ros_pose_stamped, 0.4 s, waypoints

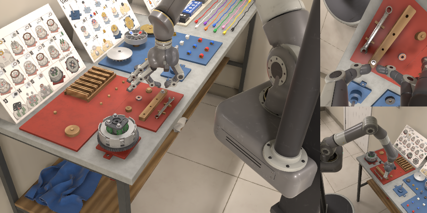R 585 16 54, 0 0 -100, 51 86 0, 11, tips 0 -18 158, 30 124 157, 0 16 160, -30 124 157. Base. Camera -366 689 862, 65 -45 -61, -57 -82 1
pose: {position: {x: 0.5845, y: 0.0160, z: 0.0536}, orientation: {x: 0.266, y: 0.964, z: 0.001, w: 0.001}}
gripper: {position: 0.0110}
thumb: {thumb_x: 0.0000, thumb_y: -0.0180, thumb_z: 0.1582}
index: {index_x: 0.0303, index_y: 0.1243, index_z: 0.1568}
middle: {middle_x: 0.0000, middle_y: 0.0164, middle_z: 0.1603}
ring: {ring_x: -0.0303, ring_y: 0.1243, ring_z: 0.1569}
base: {forward: 0.0000, left: 0.0000, turn_left: 0.000}

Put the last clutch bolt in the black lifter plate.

pose: {position: {x: 0.5848, y: 0.0161, z: 0.0411}, orientation: {x: 0.276, y: 0.961, z: 0.001, w: 0.001}}
gripper: {position: 0.0107}
thumb: {thumb_x: 0.0000, thumb_y: -0.0178, thumb_z: 0.1583}
index: {index_x: 0.0303, index_y: 0.1238, index_z: 0.1574}
middle: {middle_x: 0.0000, middle_y: 0.0165, middle_z: 0.1602}
base: {forward: 0.0000, left: 0.0001, turn_left: 0.000}
